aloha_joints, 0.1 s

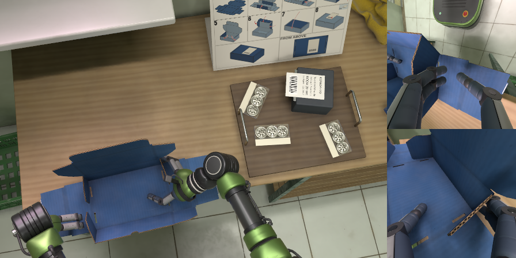R joints -15 10 65 56 -85 5, 519 75 25, 40 69 -60, 91 -40 15, 95, tips 0 -56 145, 12 57 146, -12 56 147. L joints 22 -2 98 -13 -91 -109, 426 327 42, 4 -44 -90, -7 90 -44, 18, tips 0 18 146, 12 -17 147, -12 -17 146. Torso joints 691. Base. Camera 280 0 1354, 27 -4 -96, -17 -98 0
[0.392, -0.036, 1.707, -0.228, -1.588, -1.897, 0.14, 0.000, 0.018, 0.146, 0.012, -0.017, 0.147, -0.012, -0.017, 0.146, -0.269, 0.181, 1.141, 0.980, -1.485, 0.087, 0.76, 0.000, -0.056, 0.145, 0.012, 0.057, 0.146, -0.012, 0.056, 0.147, 0.691, 0.000, 0.000, 0.000]

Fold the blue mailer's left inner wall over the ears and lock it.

[0.512, -0.070, 1.747, -0.150, -1.644, -1.702, 0.45, 0.000, 0.039, 0.146, 0.012, -0.038, 0.147, -0.012, -0.038, 0.146, -0.280, 0.173, 1.142, 0.957, -1.454, 0.080, 0.73, 0.000, -0.055, 0.146, 0.012, 0.055, 0.146, -0.012, 0.053, 0.146, 0.691, 0.000, 0.000, -0.001]
